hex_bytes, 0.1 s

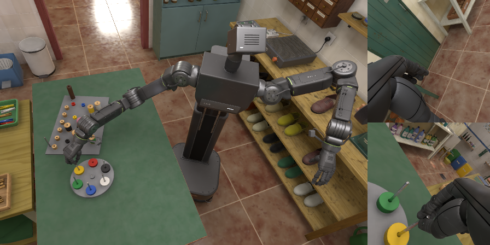R -381 1042 512, -8 99 -11, -64 -14 -76, 0, tips 12 33 104, 20 42 106, 5 45 105, -8 34 55, -18 33 49. L 640 823 420, 0 100 0, 18 0 98, 81, tips 13 10 103, 18 -89 104, 3 -90 105, -11 -90 102, -24 -88 86. Base. Camera 1156, 10 79 60, 99 -12 0

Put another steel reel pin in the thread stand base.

7FE7F0804800800800F8D7FF7E080280882C802800827803800800800800800800800800800800800800000800800800800800800800800800800800800800800800800800800
